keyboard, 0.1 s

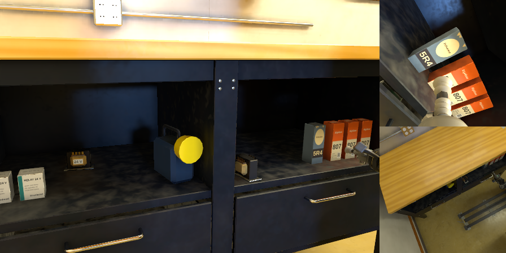R 501 282 946, -37 0 93, 24 -97 10, 40. Base. Camera 369, 0 22 98, 100 0 0

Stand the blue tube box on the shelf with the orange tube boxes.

> d1 s1
